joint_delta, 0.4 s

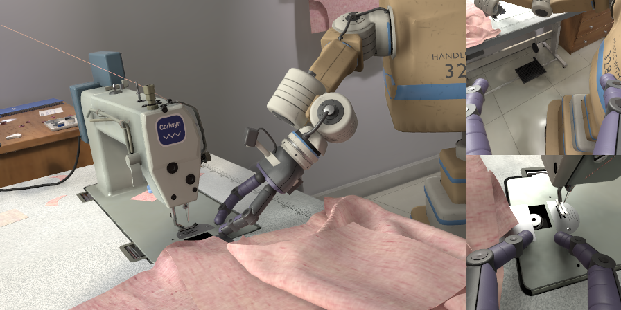R joints 71 26 -28 56 -75 -105 -133, 577 -517 16, 24 -78 -57, -94 -33 7, 24, tips 0 -20 146, 0 20 147. L joints 96 48 -30 137 -65 30 -149, 278 81 248, 4 -87 -50, -100 -7 4, 126, tips 0 75 146, 0 -74 147. Torso joints 277. Camera 1384 -317 344, -95 -20 -26, -17 97 -15

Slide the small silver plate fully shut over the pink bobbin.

R439499620551432435491501t500498501i500500500 L503498499497498500500500
